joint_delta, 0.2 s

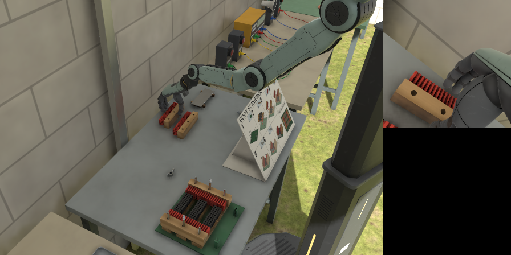R joints -10 32 43 19 -42 -31, 734 178 870, 0 0 -100, 86 51 0, 65, tips 19 14 149, 27 98 150, 5 98 150, -16 99 146. Torso joints 834. Base. Camera -508 935 1942, 63 -45 -63, -57 -82 1

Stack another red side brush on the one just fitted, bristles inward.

R500516445516538480484t500510500i500491500m500491500r500491500 B500500500
